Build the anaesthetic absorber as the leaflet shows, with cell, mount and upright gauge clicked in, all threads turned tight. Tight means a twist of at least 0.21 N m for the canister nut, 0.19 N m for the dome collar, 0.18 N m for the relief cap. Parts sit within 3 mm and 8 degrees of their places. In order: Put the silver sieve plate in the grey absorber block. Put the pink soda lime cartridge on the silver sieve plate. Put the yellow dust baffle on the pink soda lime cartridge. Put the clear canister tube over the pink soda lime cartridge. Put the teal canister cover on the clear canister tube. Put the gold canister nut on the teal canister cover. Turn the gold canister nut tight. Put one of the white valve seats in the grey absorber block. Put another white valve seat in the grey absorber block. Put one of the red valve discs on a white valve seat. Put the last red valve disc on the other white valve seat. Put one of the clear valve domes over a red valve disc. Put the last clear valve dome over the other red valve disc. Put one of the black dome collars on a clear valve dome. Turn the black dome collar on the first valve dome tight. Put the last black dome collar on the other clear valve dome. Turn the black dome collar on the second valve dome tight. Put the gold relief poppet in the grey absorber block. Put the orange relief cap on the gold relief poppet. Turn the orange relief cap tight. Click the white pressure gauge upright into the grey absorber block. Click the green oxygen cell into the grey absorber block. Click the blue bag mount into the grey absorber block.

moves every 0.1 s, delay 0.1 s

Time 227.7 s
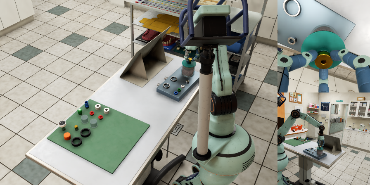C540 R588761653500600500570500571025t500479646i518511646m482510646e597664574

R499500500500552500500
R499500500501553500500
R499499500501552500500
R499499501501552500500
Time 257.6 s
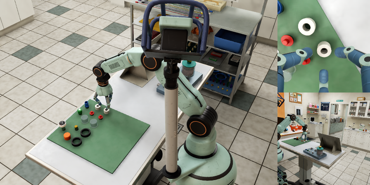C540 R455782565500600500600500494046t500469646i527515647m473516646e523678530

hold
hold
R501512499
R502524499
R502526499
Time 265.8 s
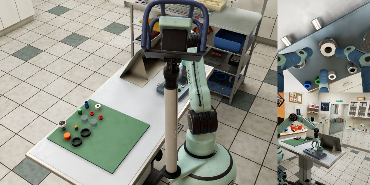C540 R559776633500600500600500492046t500469646i527515646m474516646e568674556

R462498457500494500500
R460502454499494500500
R459503455499494500500
R457504456499493500500
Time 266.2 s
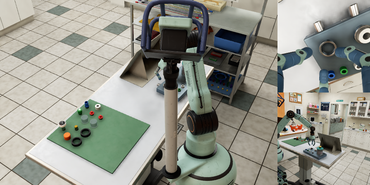C540 R543774616500600501600500500046t500469646i527515646m473516646e563666544

R454504460500493500500
R451504463500494501500
R449505467499494501500
R446505471499493501500
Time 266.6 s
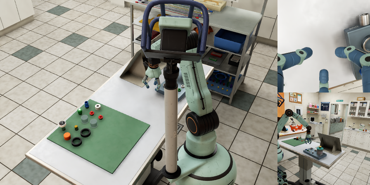C540 R523776598500600501600499509046t500469646i527515646m473516646e557662535

R443504474499494501500
R443504477499495500500
R442505480500495500500
R442505482500495501500
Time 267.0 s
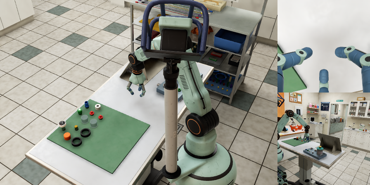C540 R499778586501600500598499518046t500469646i527515646m473516646e547665534

R440504484500495501500
R440504485500495501500
R440505487499495501500
R440505489499495501500
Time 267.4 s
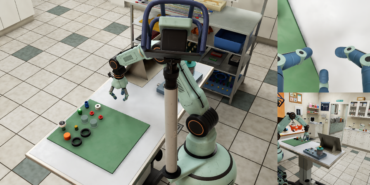C540 R474780579501600500597499526046t500469646i527515646m473516646e533672534

R443505491500496501500
R449504492501497501500
R461503494500497501500
R472502496500498501500
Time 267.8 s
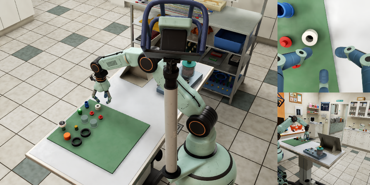C540 R449781574501600500595499532046t500469646i527515646m473516646e519685534

R486501499
hold
hold
hold
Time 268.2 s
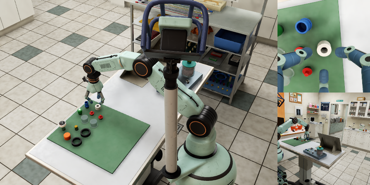C540 R442782573500600500594500534046t500469646i527515646m473516646e514690534

R500512500
R501523501
R501524501
R500517500
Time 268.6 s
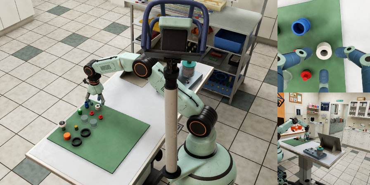C540 R442787573500600500594500533046t500469646i527515646m473516646e513692535

R500510500
R500504500
hold
hold
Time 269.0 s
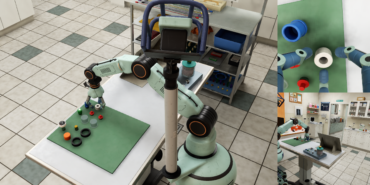C540 R442792573500600500594500533046t500469646i527515646m473516646e512694536

Rt500504500i496498500m503498500
hold
Ri496498500
Rt500504500i496498500m503498500
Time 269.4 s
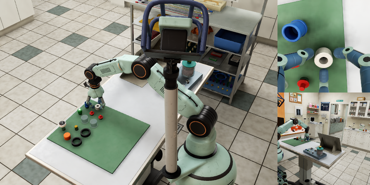C540 R442792573500600500594500533040t500472646i524514646m476514646e512694536

Ri496498500m503498500
Rt500504500i496498500m503498500
Rt500504500i496498500m503498500
Ri496498500m503498500
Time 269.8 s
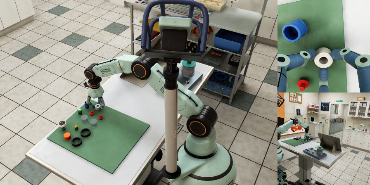C540 R442792573500600500594500533031t500477646i520512647m479512646e512694536

Rt500499500i500499500m499500500
Rt500503499i495497498m505497498
Rt500508497i490494495m510494496
Rt500511496i486492493m514493494
R500498500m512493494
R501488500
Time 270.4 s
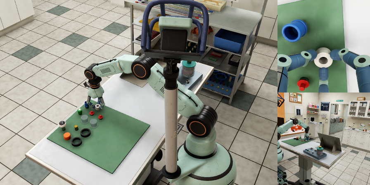C540 R442792573500600500594500533028t500478646i518510646m480511646e512694536

R503478500
R513475502
R526477505
R542483509
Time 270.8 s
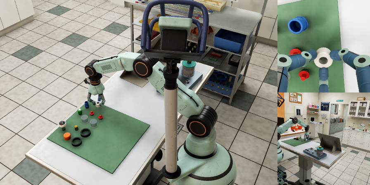C540 R444785574500600500594500533027t500478646i518510646m481511646e515689535

R556488511
R561492511
R562495512
R562497514
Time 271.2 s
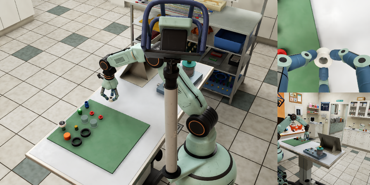C540 R466779578499600500594501533027t500478646i518510646m481511646e530675534

R561497516499501499500
R561496519
R559496522
R558497526
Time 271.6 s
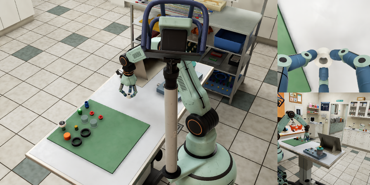C540 R493777585499600500595501533027t500478646i518510646m481511646e544666534

R557497529
R555497532500501499500
R553497534
R552497535
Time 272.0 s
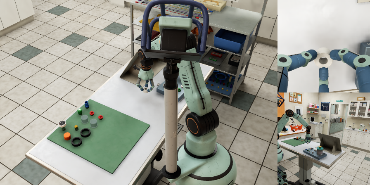C540 R518776597499600500595501532027t500478646i518510646m481511646e555663536

R551497536
R548500534
R542504530
R530509522
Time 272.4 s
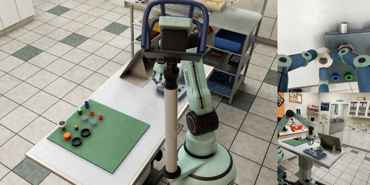C540 R540775612499600500595501532027t500478646i518510646m481511646e562665543

R517512512
R506509505
hold
hold
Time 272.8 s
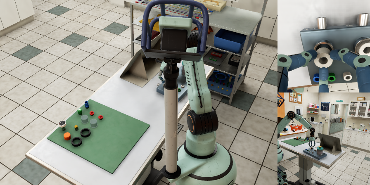C540 R549779619500600500595500532027t500478646i518510646m481511646e564668548

hold
R500500500t500510495i487494494m510493495
R500502500
R500504500
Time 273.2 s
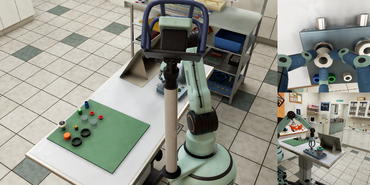C540 R549779619500600500595500532027t500478646i518510646m481511646e564668548

R500505500
R500505500
R500505500
R500505500i488492494m512492495
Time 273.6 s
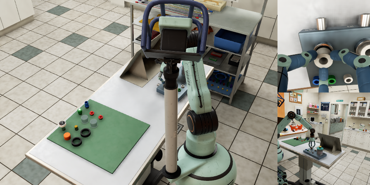C540 R549781619500600500595500532027t500479645i518511646m480511646e564669549

R500505500
R500505500
R500505500
R500505500
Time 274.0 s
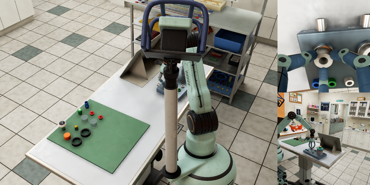C540 R549783619500600500595500532027t500478645i518511646m480511646e564670550

R500505500
R500505500
hold
R500500500
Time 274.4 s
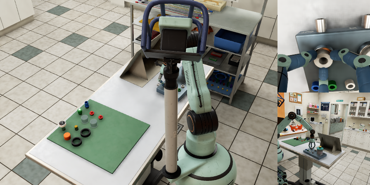C540 R549785619500600500595500532027t500478645i518510646m480511646e564670550

hold
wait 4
Rt500505498i494496497m506497497
Rt500501500i499500500m501500500
Rt500498500i502501500m498501500
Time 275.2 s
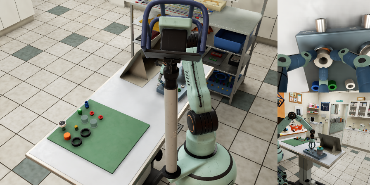C540 R549785619500600500595500532028t500478646i518510646m480511646e564670550

R500498500t500496500i504502500m497502500
R500489500m497502500
R498478499i503502500
R491475494t500498500i503502500m498501500
